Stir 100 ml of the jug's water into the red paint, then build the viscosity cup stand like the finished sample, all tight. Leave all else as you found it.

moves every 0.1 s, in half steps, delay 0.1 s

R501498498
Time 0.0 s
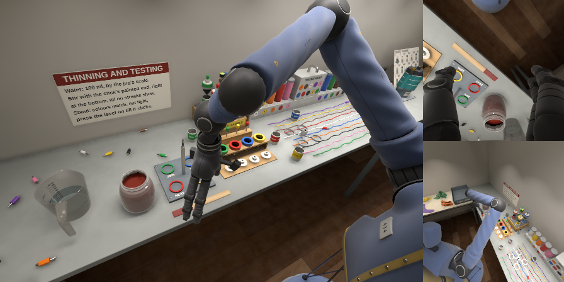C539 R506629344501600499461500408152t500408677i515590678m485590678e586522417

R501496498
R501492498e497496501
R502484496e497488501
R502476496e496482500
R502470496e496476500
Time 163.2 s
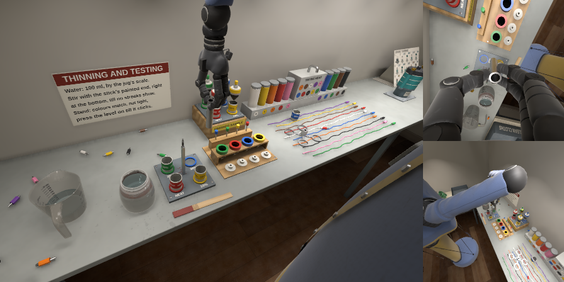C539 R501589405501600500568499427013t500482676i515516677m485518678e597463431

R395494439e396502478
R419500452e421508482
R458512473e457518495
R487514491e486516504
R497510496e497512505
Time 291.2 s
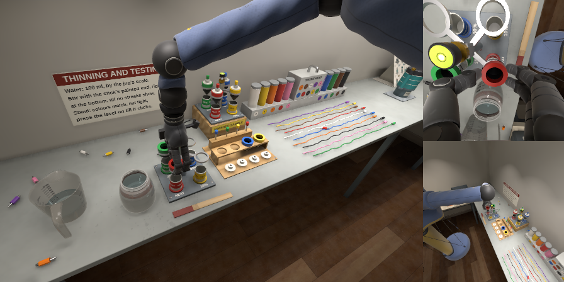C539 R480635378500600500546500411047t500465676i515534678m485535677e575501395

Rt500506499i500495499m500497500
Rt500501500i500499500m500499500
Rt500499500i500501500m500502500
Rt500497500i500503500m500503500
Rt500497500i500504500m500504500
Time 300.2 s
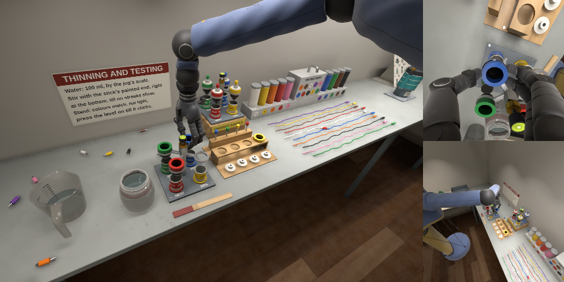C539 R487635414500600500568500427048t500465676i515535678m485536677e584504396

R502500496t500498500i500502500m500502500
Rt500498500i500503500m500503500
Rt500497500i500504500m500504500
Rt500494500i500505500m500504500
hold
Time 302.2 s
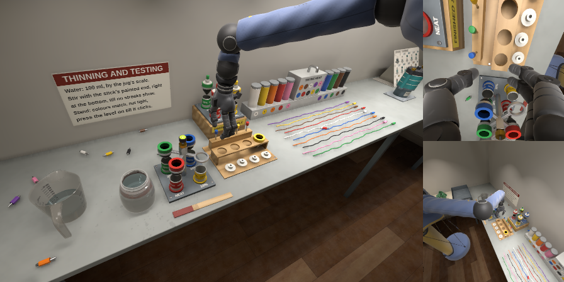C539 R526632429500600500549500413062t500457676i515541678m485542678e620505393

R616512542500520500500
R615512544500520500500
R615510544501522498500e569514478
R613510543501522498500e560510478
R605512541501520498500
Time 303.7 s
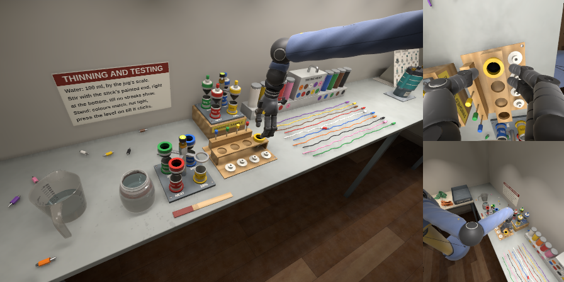C539 R572643447500600500522500403062t500457676i515541678m485542678e648513383

R497522496
R497536496
R497542496e486528509
R499532497
R502518496
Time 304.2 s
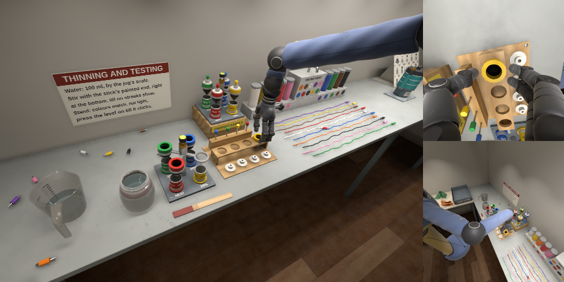C539 R571653447500600500522500403062t500457676i515541678m485542678e645517385

R500506496
R500502496
R499500497
hold
hold
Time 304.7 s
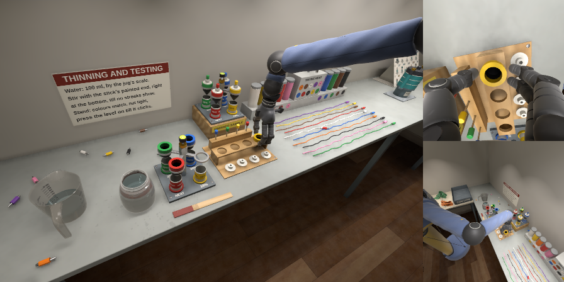C539 R571654447500600500522500403062t500457676i515541678m485542678e645518385

hold
hold
hold
R502494496
hold
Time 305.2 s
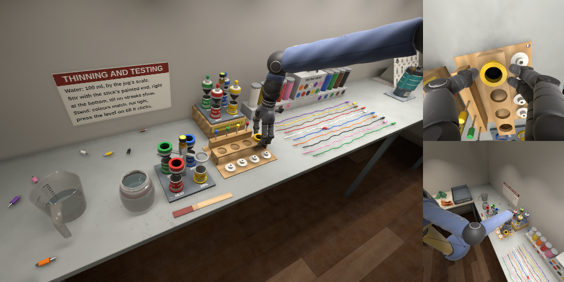C539 R571654447500600500522500403062t500457676i515541678m485542678e645518385

hold
hold
Rt500505500i500495500m500495500
R501496498
Ri500495500m500495500
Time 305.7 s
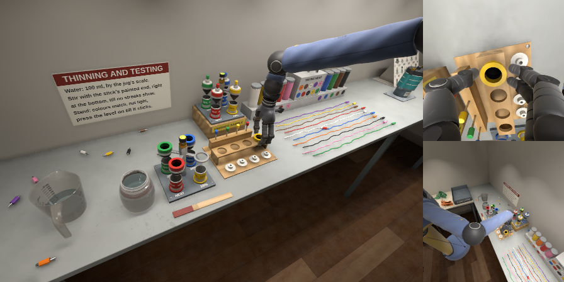C539 R571654447500600500522500403056t500460676i515538678m485539678e646518385

Rt500504500i500495500m500495500
Rt500504500i500495500m500495500
Rt500504500i500495500m500495500
Rt500499500i500495500m500499499
Rt500502500i500499500m500497499
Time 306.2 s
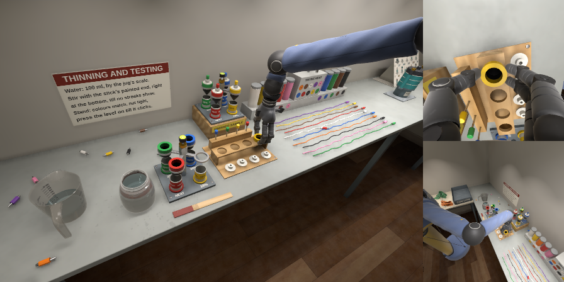C539 R571654447500600500522500403049t500463677i515533678m485537679e646518385

R499496497500500500500t500507499i500496499m500493499
R499496497t500512497i500493498m500490498
R499482497t500512497i500492498m500489498
R499458497t500512497i500491498m500488497
R491428491i500490498
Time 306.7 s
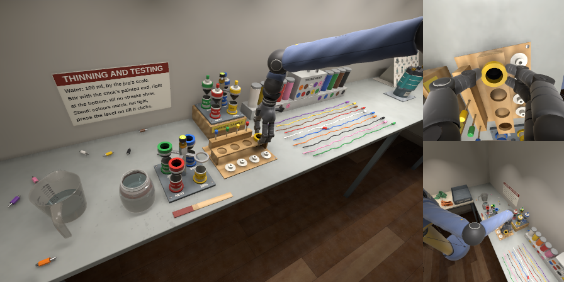C539 R571651447500600500523500403046t500465676i515533678m485535678e647517384

R480404478m500490498
R454408459e500474500
R425436437e474478511
R404460421e456482519
R400470416e447488522
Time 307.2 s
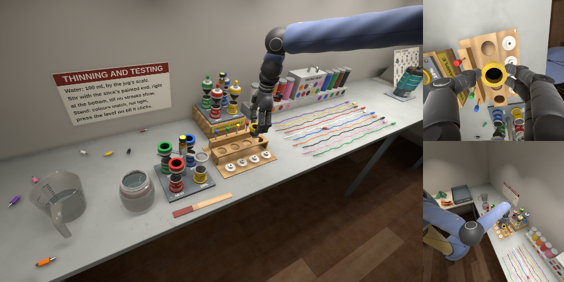C539 R557632435500600501522501403046t500465676i515532678m485535678e645511384

R400468416e447488522
R400470416e440488522
R400468416e433486523
R401470415e431486522
R400466416e425484521
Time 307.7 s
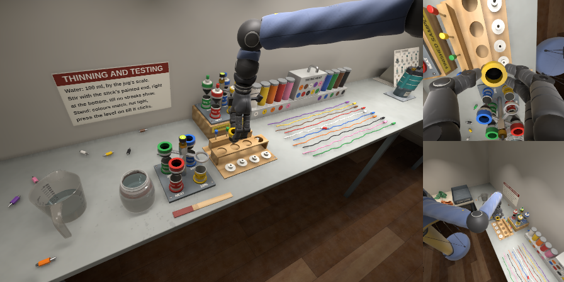C539 R530625414500600501522501403046t500465676i515532678m485535678e629507390

R400468416e419484520
R400476419e414470517
R402492420e406466515
R422520433e416488512
R452554458e442520510
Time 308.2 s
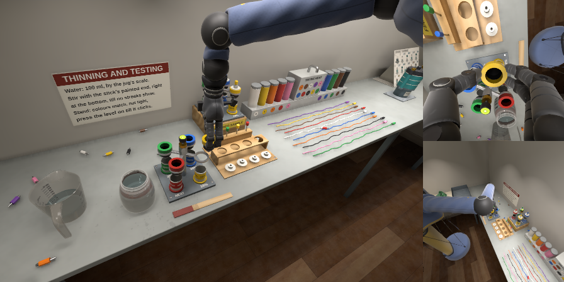C539 R505622394501600501522500403046t500465676i515532678m485535678e605500395

R481566481e473538508
R497552494e493532505
R502530496e501522503
R500514496e502510501
hold
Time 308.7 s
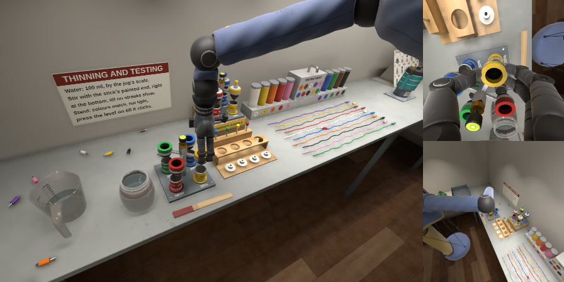C539 R502635392500600500522500403046t500465676i515532678m485535678e600505396

R499498497
hold
R501500498
hold
hold
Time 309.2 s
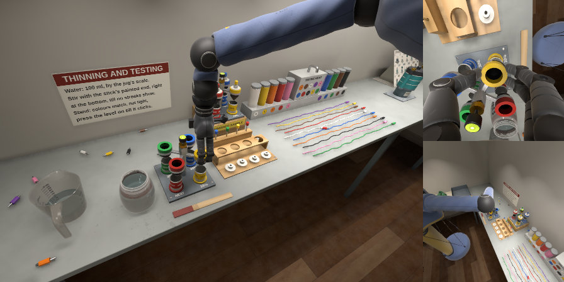C539 R502635392500600500522500403046t500465676i515532678m485535678e600505396

hold
hold
hold
hold
hold
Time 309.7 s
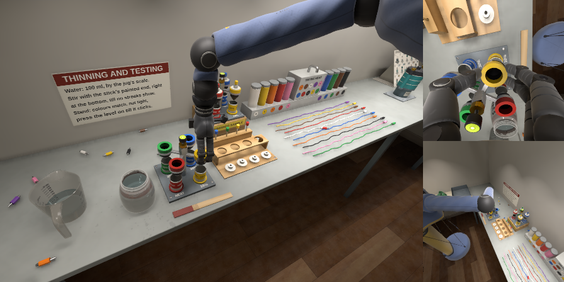C539 R502635392500600500522500403046t500465676i515532678m485535678e600505396

hold
hold
hold
hold
hold
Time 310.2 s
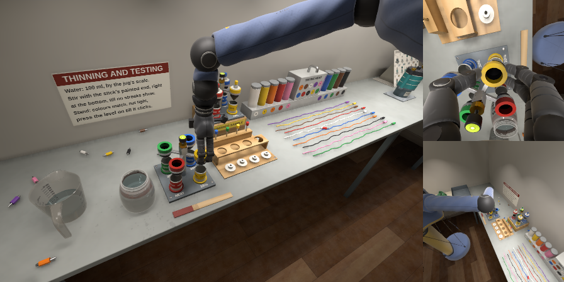C539 R502635392500600500522500403046t500465676i515532678m485535678e600505396

hold
hold
hold
hold
hold
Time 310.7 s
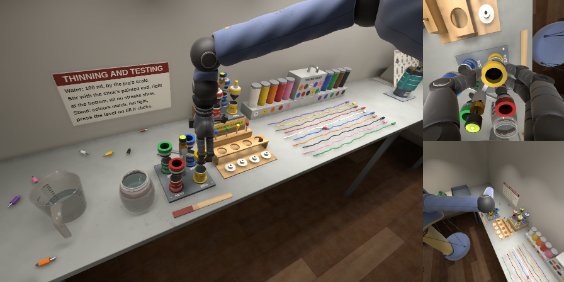C539 R502635392500600500522500403046t500465676i515532678m485535678e600505396

hold
hold
hold
hold
hold
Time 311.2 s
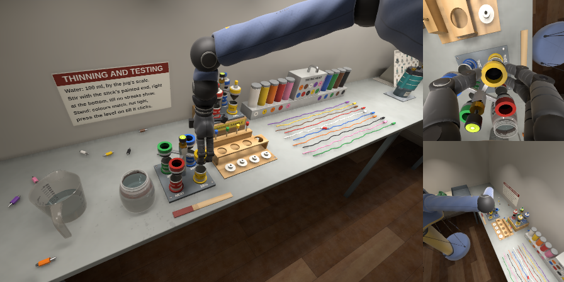C539 R502635392500600500522500403046t500465676i515532678m485535678e600505396

hold
hold
hold
hold
hold
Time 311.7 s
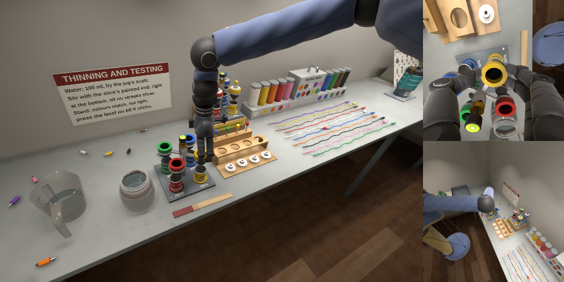C539 R502635392500600500522500403046t500465676i515532678m485535678e600505396

hold
hold
hold
Ri500490497m500492498
hold
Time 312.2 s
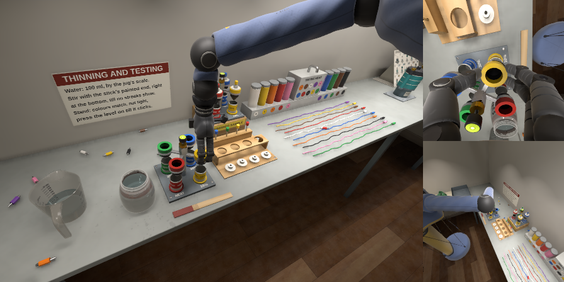C539 R502635392500600500522500403046t500465676i515532678m485535678e600505396

hold
hold
hold
hold
hold
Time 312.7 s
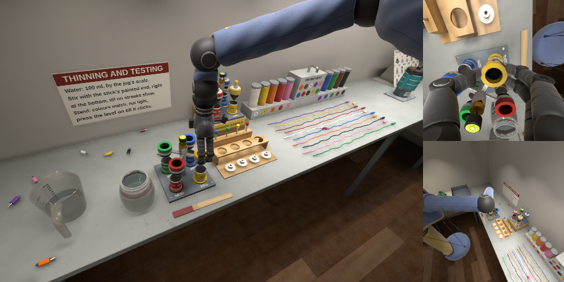C539 R502635392500600500522500403046t500465676i515532678m485534678e600505396

hold
hold
hold
hold
hold
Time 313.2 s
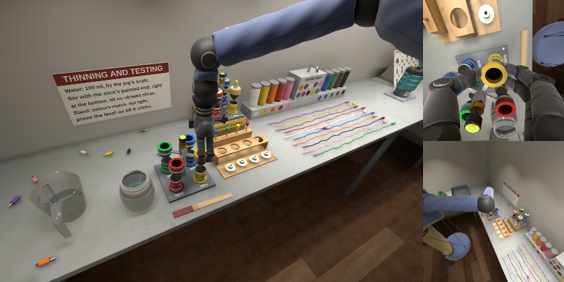C539 R502635392500600500522500403046t500465676i515532678m485534678e600505396

hold
hold
hold
Ri500491498m500492499
Rt500506499i500496499m500496500
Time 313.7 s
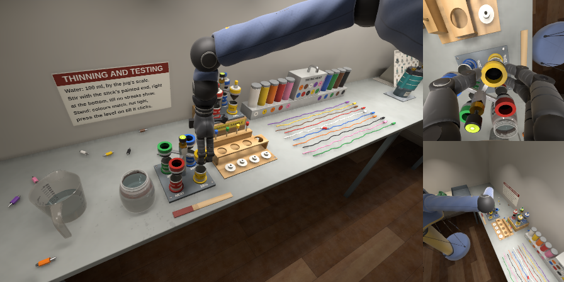C539 R502635392500600500522500403046t500465676i515532678m485534678e600505396

R499496497t500499500i500501500m500501500
Rt500498500i500501500m500501500
R500494496t500497500i500503500m500503500
R502478496t500497500i500504500m500504500
R507460499502506501500t500496500i500507500m500505500
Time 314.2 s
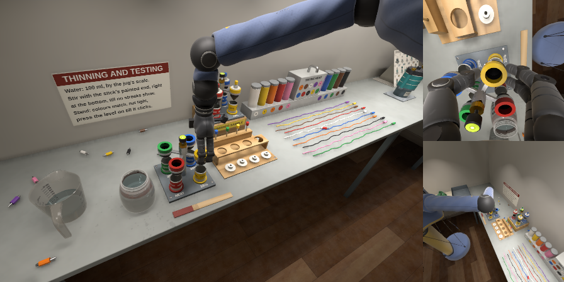C539 R503633392500600500522500403052t500461676i515535678m485537678e601505396

R530452512501528503500m500503500
R556458523499552502500
R574474531500566500500e576506489
R575490534500570500500e573510487
R572514534500570500500e568518487
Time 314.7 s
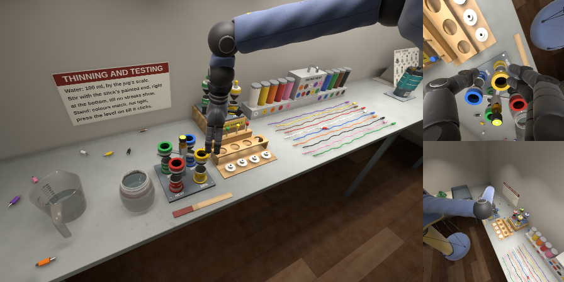C539 R517625398499600500477500403059t500459676i515540678m485540678e618504393

R571542534500568500500
R566568529500562500500
R557586524500554500500
R542590518500540500500e515542497
R528580511500526500500e504530500
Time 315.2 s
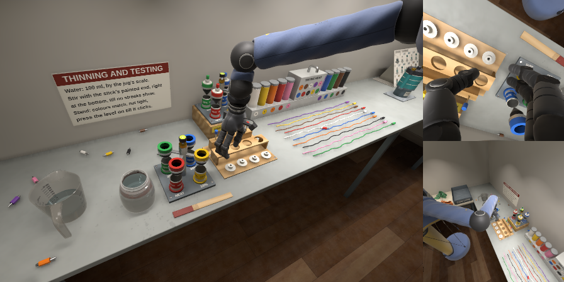C539 R533644406500600499431500428059t500458676i515540678m485540678e629514391

R514556503502512501500
R504532497502504501500
R499514497
R499506497
hold
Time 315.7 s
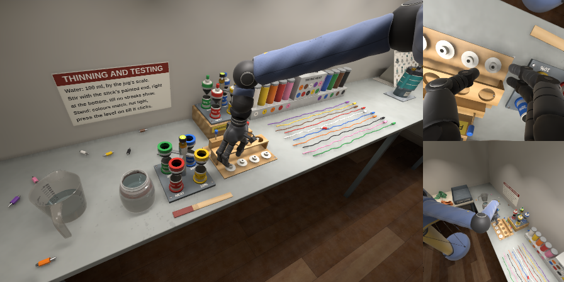C539 R534654407500600500427500432059t500458676i515540678m485540678e629518391

hold
hold
Rt500508500i500492500m500492500
Rt500512500i500489500m500488500
Rt500512500i500489500m500488500
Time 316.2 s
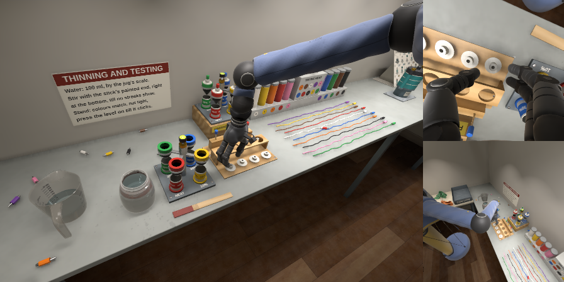C539 R534654407500600500427500432047t500465676i515535678m485534678e629518391

Rt500511500i500489500m500489500
Rt500502500i500499500m500499500
Rt500506498i500496499m500496499
Rt500500501i500500501m500500501
Rt500504499i500496499m500496499
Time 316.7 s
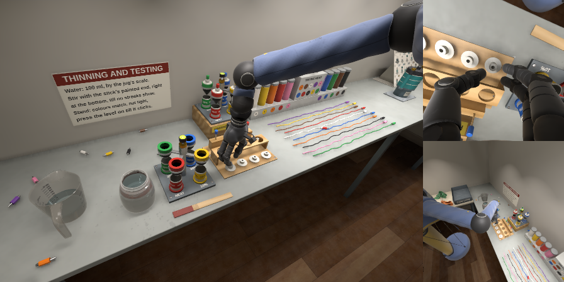C539 R534654407500600500427500432028t500475676i515526677m485525678e629518391

Rt500507498i500494499m500494499
Rt500501500i500499500m500499500
Rt500503500i500498500m500497500
Rt500497502i500500501m500501501
hold
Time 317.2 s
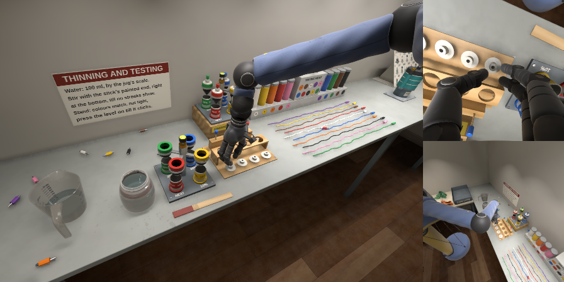C539 R534654407500600500427500432022t500478676i515523677m485522678e629518391

Rt500497501
R502504496
R503516499
R504530500
R504540500
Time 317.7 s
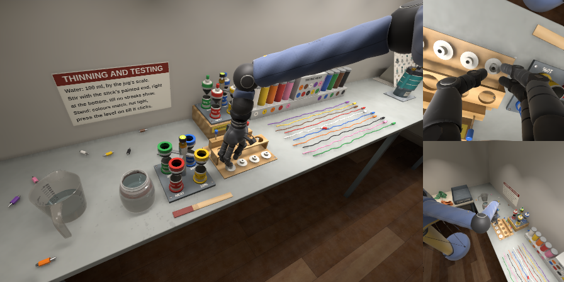C539 R535658407500600500427500432025t500476677i515523678m485522678e628519391

R504538497
R501522498
R501510498
R501506498
hold
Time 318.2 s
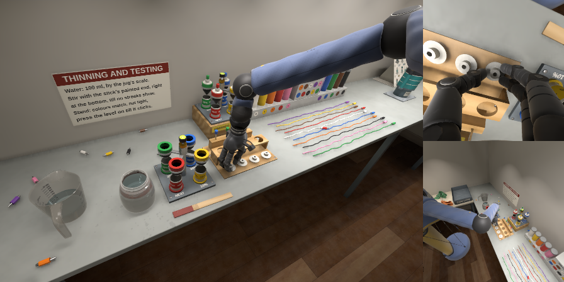C539 R535664408500600500427500432024t500476677i515523678m485522678e627522391

R500502496
hold
Ri500501501
R501500498501500498500m500502501
hold
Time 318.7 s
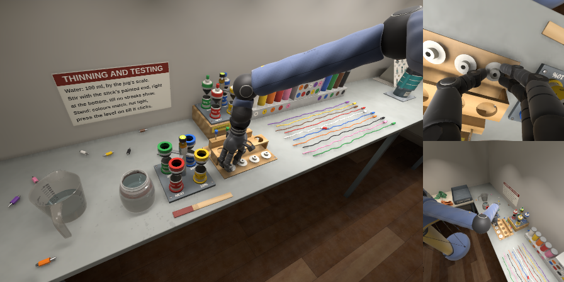C539 R535664408500600500427500432024t500476677i515522678m485522678e627522391

Ri500502501
hold
Rt500503500i500499501m500499501
Rt500505500i500496500m500496500
Rt500505500i500495500m500495500
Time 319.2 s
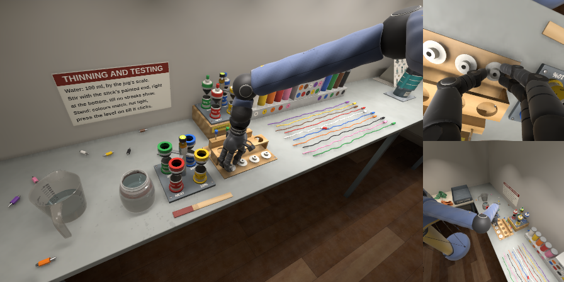C539 R535664408500600500427500432021t500478677i515521678m485521678e626522392

Rt500505500i500495500m500495500
Rt500505500i500496500m500496500
Rt500500499i500496500m500501500
Rt500502499i500501500m500501500
Rt500504498i500499499m500498499
